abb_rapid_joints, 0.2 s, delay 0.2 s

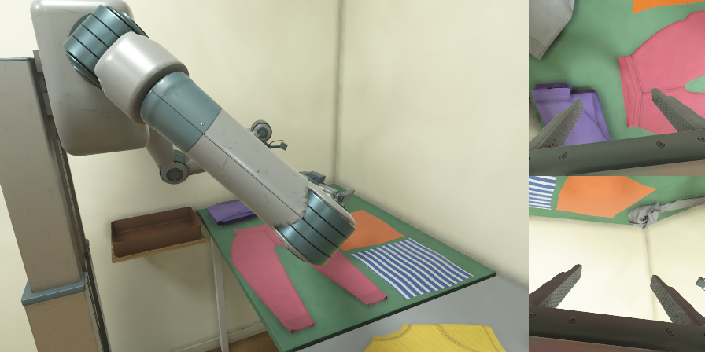R joints 42 37 -83 107 -35 -35 -75, 651 -22 1020, 79 57 -22, -52 82 26, 128. L joints 18 15 -13 101 20 -114 16, 540 265 890, 0 0 -100, 0 -100 0, 128. Torso joints 910. Base. Camera 62 -900 1414, 36 87 -33, 92 -39 -3
T_ROB_R: MoveAbsJ [42.5,37.1,-83.3,107.0,-34.9,-35.1,-75.3], vmax, fine, tool0;
T_ROB_R: g_MoveTo 128.0;
T_ROB_L: MoveAbsJ [17.8,15.2,-12.7,101.0,19.9,-114.4,16.4], vmax, fine, tool0;
T_ROB_L: g_MoveTo 128.0;
Set_torso [909.7];
Set_base [0.0,0.0,0.0];

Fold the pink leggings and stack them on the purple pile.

T_ROB_R: MoveAbsJ [36.3,29.1,-68.0,97.2,-7.4,-47.2,-87.2], vmax, fine, tool0;
T_ROB_L: MoveAbsJ [17.8,15.2,-12.7,100.9,19.9,-114.3,16.4], vmax, fine, tool0;
Set_base [0.1,0.0,0.0];
